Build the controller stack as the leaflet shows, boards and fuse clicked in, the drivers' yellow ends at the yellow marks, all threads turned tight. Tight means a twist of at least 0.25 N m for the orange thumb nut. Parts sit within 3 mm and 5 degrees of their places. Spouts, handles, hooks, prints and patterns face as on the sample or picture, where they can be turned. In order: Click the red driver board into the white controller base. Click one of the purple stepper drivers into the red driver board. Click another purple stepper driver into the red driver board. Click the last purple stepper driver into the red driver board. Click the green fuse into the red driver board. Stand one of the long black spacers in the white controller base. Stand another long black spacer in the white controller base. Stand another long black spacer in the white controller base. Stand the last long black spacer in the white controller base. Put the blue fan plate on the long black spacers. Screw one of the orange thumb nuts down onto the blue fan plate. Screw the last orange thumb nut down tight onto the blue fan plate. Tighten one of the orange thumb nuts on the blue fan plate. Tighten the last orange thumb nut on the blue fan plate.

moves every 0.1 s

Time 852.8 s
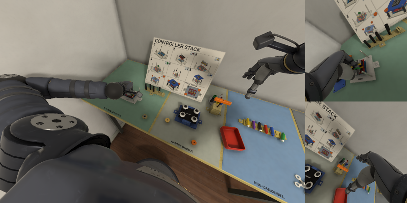C553 R591566319500600500545500589096t515488623i521606624m504606625r487607622l472604602e630554244 L466622355493598518484517403000t514458623i518445626m507455562r490457556l478458551e387561307 E527553

L500500499t501497499i500504499
Lt500501500i500499500
Lt500502500i500498500
Lt501502500i500498500
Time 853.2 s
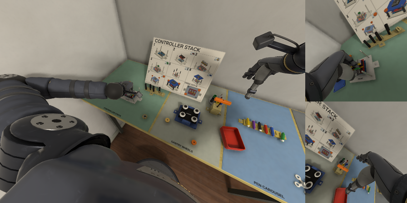C553 R591566319500600500545500589096t515488623i521606624m504606625r487607622l472604602e630554244 L466622355493598518484517403000t513460624i517443626m507455562r490457556l478458551e387561307 E527553

Li500498500
hold
hold
hold
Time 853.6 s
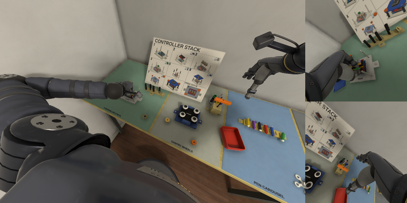C553 R591566319500600500545500589096t515488623i521606624m504606625r487607622l472604602e630554244 L466622355493598518484517403000t514461624i518443625m507455562r490457556l478458551e387561307 E527553

Li499498500
hold
Li499497500
hold
Li500497501
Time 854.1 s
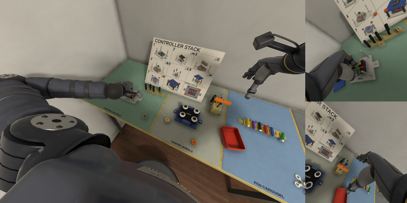C553 R591566319500600500545500589096t515488623i521606624m504606625r487607622l472604602e630554244 L466622355493598518484517403000t514461623i517442625m507455562r490457556l478458551e387561307 E527553

hold
Lt500502500i500495501
L499499499500501499500i500494501
L499499499499501498500t500502500
L499498499498502498500i500494501
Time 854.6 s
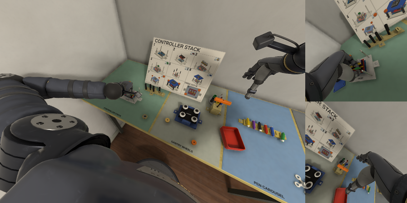C553 R591566319500600500545500589096t515488623i521606624m504606625r487607622l472604602e630554244 L466622354494598518483517403000t514462623i517440625m507455562r490457556l478458551e386559306 E527553

L500497500497503499500
L500496502497504501500
L501496503496504501500
L501497503497504501500i500499501
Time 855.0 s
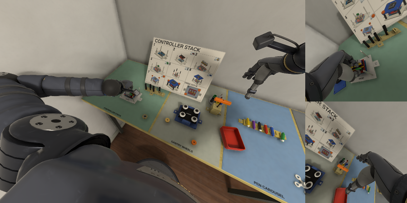C553 R591566319500600500545500589096t515488623i521606624m504606625r487607622l472604602e630554244 L466620355495599514479513403002t514463623i517437626m507455562r490457556l478458551e385557306 E527553

L501498502498503500500
L500499501499502500500t500501500i499501500m500500501r500501501l500500501
Li499501500
Li499502499
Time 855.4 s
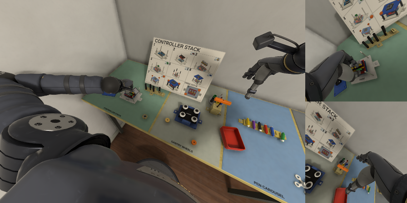C553 R591566319500600500545500589096t515488623i521606624m504606625r487607622l472604602e630554244 L466620355496599511475510404002t514464623i516438626m507455563r490458557l478458552e385556305 E527553

Li500502499
L500500500t500501500m500500502r500500502l500500501
Lt501502501m500499504l501503503
Li499500500m500501505r500502506l501502503
Lt501502500m500501508l501503504
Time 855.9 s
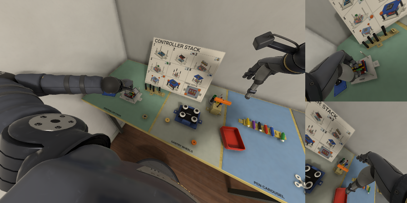C553 R591566319500600500545500589096t515488623i521606624m504606625r487607622l472604602e630554244 L466620355496599511475510404003t515465624i516439625m507455567r490458560l478460554e385556305 E527553

Lt500497500i499503500m500501508r500502506l501501505
L500500500500502500500t500495500i500504500
L500500500500503500500t500496500i500504500
Lt500496500i500504500
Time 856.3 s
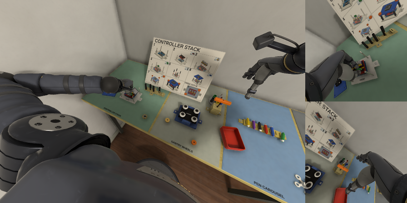C553 R591566319500600500545500589096t515488623i521606624m504606625r487607622l472604602e630554244 L466620355496599512473510404000t515462624i516443625m507456574r490460566l479461559e385556305 E527553

Lt500496500i501505500
Lt500498500i500501500
Lt501497498i501504498m500500499
Lt501494497i501507497m500500497r500500497l500500498
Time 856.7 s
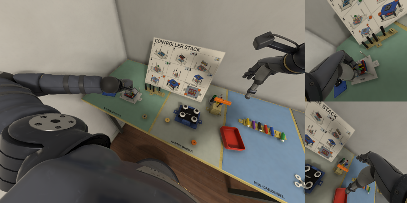C553 R591566319500600500545500589096t515488623i521606624m504606625r487607622l472604602e630554244 L466620355496599512473510404000t515461624i516444625m507456574r490460566l479461559e385556305 E527553

hold
Lt501493498m500500497r500500497l501500497
L500499499m500500497r500500497l501499497
Lm500500497r500500497
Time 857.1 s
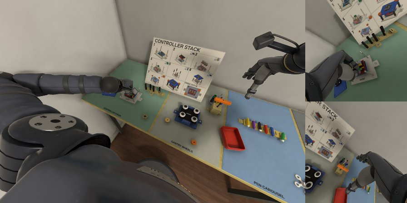C553 R591566319500600500545500589096t515488623i521606624m504606625r487607622l472604602e630554244 L466619355496599512473510404000t515460624i516445625m507456570r490460562l479461556e385556305 E527553

Lm500500497r500500497l500500498
L500500500t501491497i502509497m500500497r500499498l500499498
L500501500502501499500t502483494i503517493m500500497
L499503499503503499500t503474488i505526487m500500497r499499499
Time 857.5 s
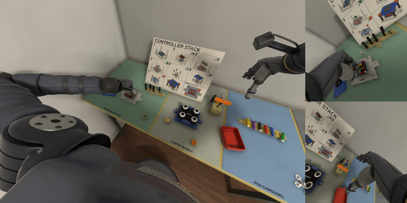C553 R591566319500600500545500589096t515488623i521606624m504606625r487607622l472604602e630554244 L466619355496599513472511405000t515460624i517445625m507456567r491460559l479460553e384555304 E527553

L498505498504502498500m500500497r499499498l500499498
L498507498505501497500
L497509499505500497500t504480491i504520490m500499498r500499498
L497510499503499498500t505486494i503515493r500499499
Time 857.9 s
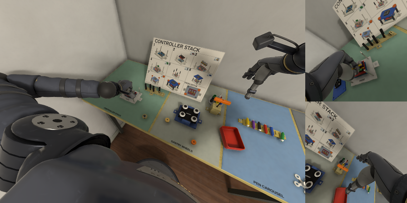C553 R591566319500600500545500589096t515488623i521606624m504606625r487607622l472604602e630554245 L466620355501598521471520407000t512455622i517448624m507455564r490459557l479459552e383553303 E527553

L498510500501499499500t503503503i499495502m499501510r500501509l500502508
Lt504499501i501503499r500501508l500502507
Lt504500500m500501507r500501506l500501505
Lt504498500i501510497r500499500l501500500
Lt504497499i501511496m500500497r500500498l501499498
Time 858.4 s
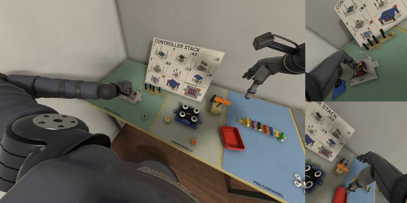C553 R591566319500600500545500589096t515488623i521606624m504606625r487607622l472604602e630554245 L466620355502597522471522407000t512454622i517445625m506456573r490460565l478461558e383553303 E527553

Lt504496499i501511496r500500497
Lt504495499i502512496m500500497l500499498
L498509503497499502500t504494498i502513495r500499498
L499508504494499503500t505493498i503514495m500500498l500500499
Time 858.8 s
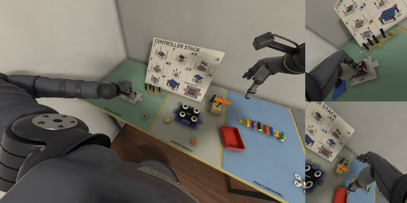C553 R591566319500600500545500589096t515488623i521606624m504606625r487607622l472604602e630554245 L466620355500598521472520406000t512453622i516446625m506456569r490459561l479460556e383553303 E527553

L500508505493500503500t505492497i503514494r500499498l500500499
L500508505493500503500t504491497i502515494m500500498l500500499
L500508504493500503500t504490496i501516493l500500499
L500507503494500503500t504489496i502517493r500500499l500500499
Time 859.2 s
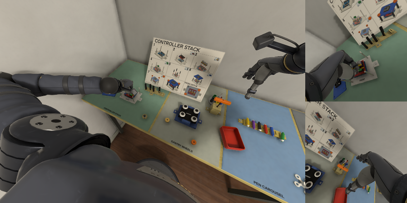C553 R591566319500600500545500589096t515488623i521606624m504606625r487607622l472604602e630554244 L466620356496599512471511405000t512453622i516447625m506456567r490458560l478460554e384555305 E527553

L499507502496500502500t505488495m500500499
Li504518492r500500499l501500499
L498507501t507487494i504519491m500499499
Lt506486494i504521490m500499499r500499499
Lt507484493i504521490l500499499
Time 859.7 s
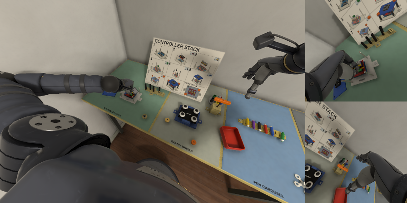C553 R591566319500600500545500589096t515488623i521606624m504606625r487607622l472604602e630554244 L466620356496599510471509405000t511453622i516447625m506456566r490458559l479460553e385556306 E527553

Li504522489m500500499r500499499
Lt507482492i504523488m500500499l500499499
L499507501499497501500i504524488m500500498r499500499
L501507501499495501500t507481491i504525487r499500499l500500499
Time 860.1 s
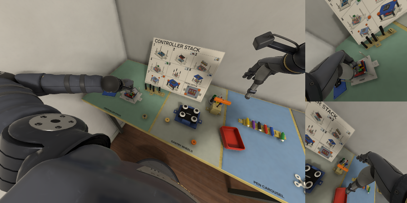C553 R591566319500600500545500589096t515488623i521606624m504606625r487607622l472604602e630554244 L466620356495599510472509404000t511453622i517447625m506455565r490458558l478458552e385557306 E527553

Lt507480490i504526486r500500498
L500506501499499500500m500500499l500500499
L499506501r500499499
hold
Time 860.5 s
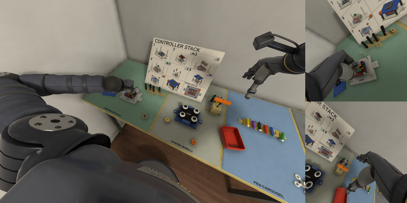C553 R591566319500600500545500589096t515488623i521606624m504606625r487607622l472604602e630554244 L467620356495599510475508404000t510453621i518448625m506455563r490458556l478458551e386558307 E527553

Lt508479490
hold
hold
L499503500
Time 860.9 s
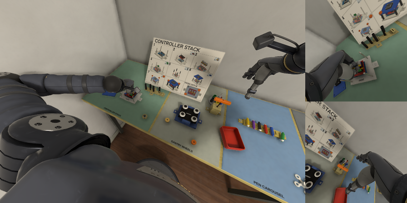C553 R591566319500600500545500589096t515488623i521606624m504606625r487607622l472604602e630554244 L467620356495599510475508404000t510453621i518448625m506455563r490457556l478458551e386558307 E527553

L499499500
L499494500
L498489499
L498485499
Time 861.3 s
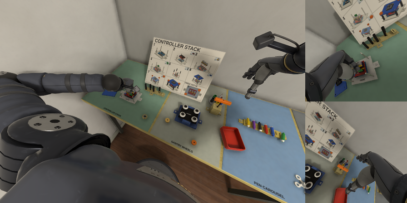C553 R591566319500600500545500589096t515488623i521606624m504606625r487607622l472604602e630554244 L467618356494599509475508403000t509449620i519457621m506455563r490457556l478458551e386557306 E527553

L499485498t509484492i503515491
L500490499i502511493
hold
hold
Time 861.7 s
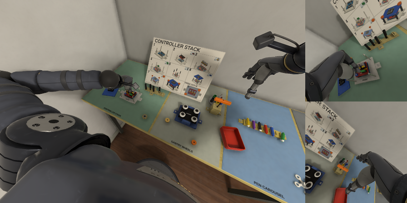C553 R591566319500600500545500589096t515488623i521606624m504606625r487607622l472604602e630554244 L466614355495599509475508404000t509448619i519460620m506455563r490457556l478458551e385555305 E527553

L498494501i502511494
L496488501t508491496i501506497m500500501r500500501l500500501
L495483502t506506501i500493502m500501505r500502504l501501504
L495483502t504520504i498480505m500501509r500502508l501502506
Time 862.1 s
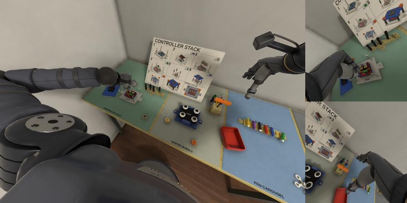C553 R591566319500600500545500589096t515488623i521606624m504606625r487607622l472604602e630554244 L465609356494599509475508403000t509448619i519458620m506455564r490457557l478459552e384553304 E527553

L497489502t503523504i498477506m500501510r500501504l500501504
Lr500500502
Lt504512503r500500502l500500502
L500500500i499497500
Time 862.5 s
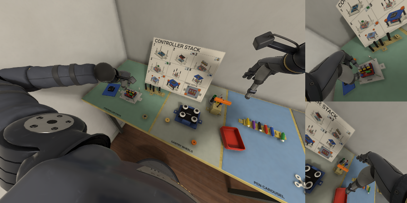C553 R591566319500600500545500589096t515488623i521606624m504606625r487607622l472604602e630554244 L464606356494599509475508403009t512470623i517436626m506456574r490459562l478460557e383552303 E527553

hold
Lt501500500r500500502l501500501
Lt501500500
Li499500500r500501501
L500499500t501500501r500501501l500501501
L500495500
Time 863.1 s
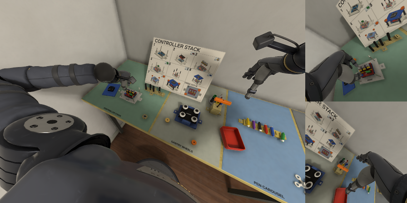C553 R591566319500600500545500589096t515488623i521606624m504606625r487607622l472604602e630554244 L464606356495599509475508403011t514471624i516435626m506456574r490460566l479460559e383552303 E527553

L500491500
L502491501
L506493504
L514499511499502499500
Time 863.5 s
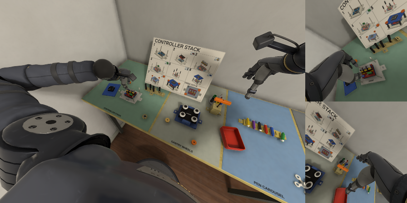C553 R591566319500600500545500589096t515488623i521606624m504606625r487607622l472604602e630554244 L465603357495599509475508403011t515471625i515435626m506456574r490460566l478461560e384552304 E527553

L521504517498503499500
L529509524496504498500
L534512528496505498500
L536514528496505498500
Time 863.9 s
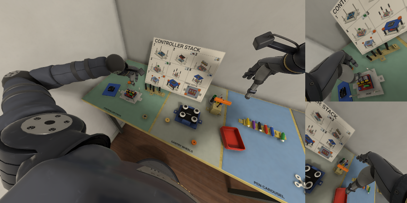C553 R591566319500600500545500589096t515488623i521606624m504606625r487607622l472604602e630554244 L477606366498600505469504405011t515471625i515435626m506456574r490460566l478461560e393563315 E527553

L534513526496505498500
L527512521497504498500
L520511516
L511510509500501499500
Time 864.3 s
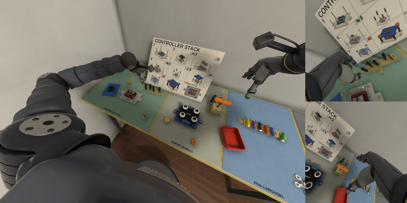C553 R591566319500600500545500589096t515488623i521606624m504606625r487607622l472604602e630554244 L489612375500600500464500407011t515471625i515435626m506456574r490460566l478461560e405571323 E527553

L504508503
L500505500
hold
hold
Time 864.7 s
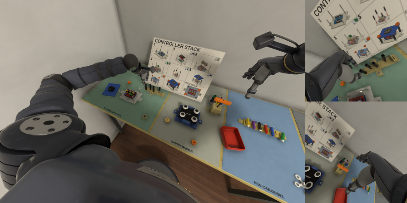C553 R591566319500600500545500589096t515488623i521606624m504606625r487607622l472604602e630554244 L490614376500600500464500407011t515471625i515435626m506456574r490460566l478461560e406573323 E527553

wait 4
L500501500
L500504500
L500507500e500499500
L500510500e500499500
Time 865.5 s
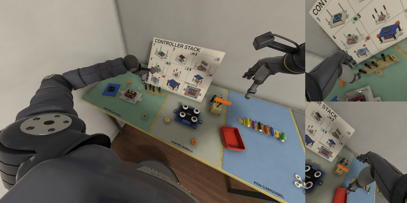C553 R591566319500600500545500589096t515488623i521606624m504606625r487607622l472604602e630554244 L490615376500600500464500407011t515471625i515435626m506456574r490460566l478461560e405573323 E527553

L500511500
L500512499
L500509499
L500505500
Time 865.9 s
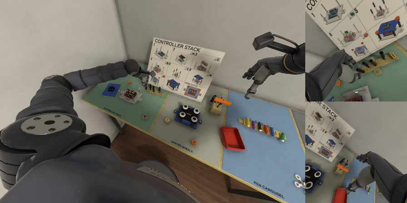C553 R591566319500600500545500589096t515488623i521606624m504606625r487607622l472604602e630554244 L490620376500600500464500407011t515471625i515435626m506456574r490460566l478461560e405574323 E527553

hold
hold
hold
Lt500493500i500506500
hold
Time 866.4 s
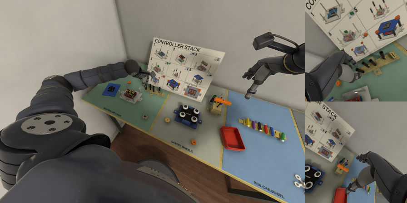C553 R591566319500600500545500589096t515488623i521606624m504606625r487607622l472604602e630554244 L490621376500600500464500407007t515468625i515438626m506456574r490460566l478461560e405574323 E527553

Li500507500
Lt500494500i501507500
Lt501497499i501503499
Lt501493497i501507497m500500499r500500498l501499499
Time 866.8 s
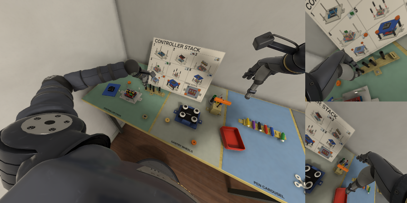C553 R591566319500600500545500589096t515488623i521606624m504606625r487607622l472604602e630554244 L490621376500600500464500407001t515465625i516442626m506456574r490460566l478461560e405574323 E527553

Lt501491497i501508497m500500497r500500497l501500497
Lt501490497i501509497
L500497500m500500497r500500497l501500497
L500492500t501491498m500500497r500500497l500500497
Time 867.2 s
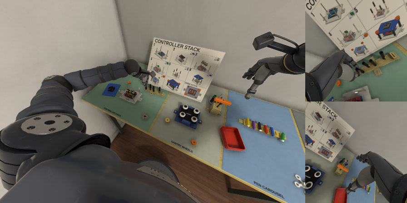C553 R591566319500600500545500589096t515488623i521606624m504606625r487607622l472604602e630554244 L490620376500600500464500407000t515464624i516442626m507456571r490460563l479461556e405574323 E527553

L499487499m500500497
L499483498500501500500m500500497r500500497l500500498
L496480495500505500500
L491478490500511500500m500500497r500499498l500499498
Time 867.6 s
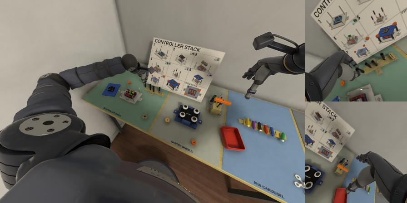C553 R591566319500600500545500589096t515488623i521606624m504606625r487607622l472604602e630554244 L488613375500600500459500409000t515464625i516442626m507456568r490460559l479461554e404571322 E527553

L486476484500516500500
L482474478500520500500
L482476478500519500500m500500498r500499499l500499499
L486483482500514500500
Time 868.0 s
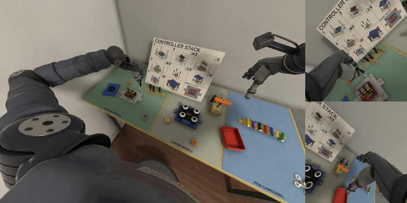C553 R591566319500600500545500589096t515488623i521606624m504606625r487607622l472604602e630554244 L482602367500600501437501422000t515464625i516442626m507456565r490459558l478459552e394562315 E527553

L491493489499508500500
L496503496r499499499
L499506499
hold
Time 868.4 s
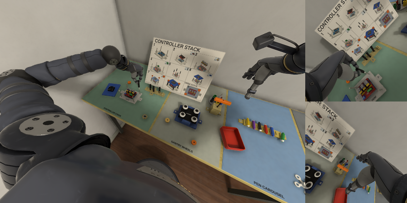C553 R591566319500600500545500589096t515488623i521606624m504606625r487607622l472604602e630554244 L480603364500600500433500425000t515464625i516442626m507456564r490458557l478459552e391560312 E527553

hold
hold
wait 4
L500501499501500499500
L499503499502500499500
